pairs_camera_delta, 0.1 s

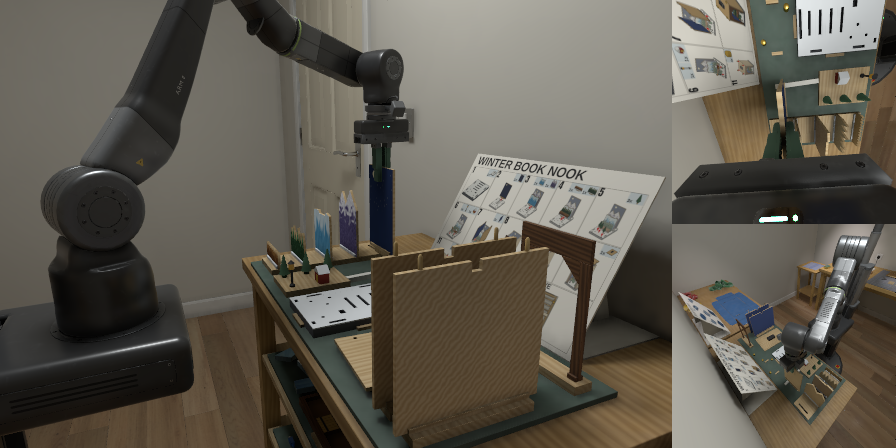R 100 -106 1024, 3 97 25, -93 12 -35, 5. Base. Camera 377, -3 -97 -24

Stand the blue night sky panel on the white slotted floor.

position x=+3 y=+11 z=-50 rotation rx=-0.3 ry=+0.1 rz=+0.0 grip=-5 | base forward=+0 left=+0 turn_left=+0.0
